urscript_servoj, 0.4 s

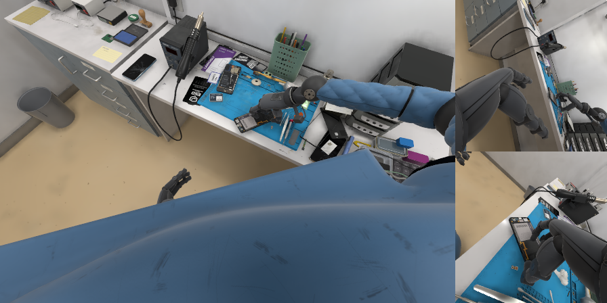R joints 41 58 -69 98 70 -34 -16, 455 -261 775, 0 0 -100, 65 76 0, 29, tips 17 15 108, 27 78 109, 6 44 75, -13 40 67. L joints -21 33 -40 100 20 21 99, 266 69 787, 24 -97 8, -91 -19 37, 96, tips 17 13 122, 29 -106 123, 6 -107 125, -18 -107 121. Torso joints 390. Head -15 66. Camera 104 -16 1370, 39 -10 -91, -26 -97 0
servoj([0.7229, 1.0106, -1.1971, 1.7065, 1.2285, -0.5875, -0.2856]) # right
rq_move(178) # right
set_thumb([0.017, 0.015, 0.108]) # right
set_index([0.027, 0.078, 0.109]) # right
set_middle([0.006, 0.044, 0.075]) # right
set_ring([-0.013, 0.040, 0.067]) # right
servoj([-0.3653, 0.5701, -0.7038, 1.7468, 0.3434, 0.3661, 1.7244]) # left
rq_move(0) # left
set_thumb([0.017, 0.013, 0.122]) # left
set_index([0.029, -0.106, 0.123]) # left
set_middle([0.006, -0.107, 0.125]) # left
set_ring([-0.018, -0.107, 0.121]) # left
set_torso([0.390])
set_head([-0.2624, 1.1535])

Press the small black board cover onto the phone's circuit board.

servoj([0.5991, 1.0092, -1.0758, 1.7802, 0.8009, -0.6338, 0.2881]) # right
set_index([0.027, 0.077, 0.109]) # right
set_head([-0.2639, 1.1532])
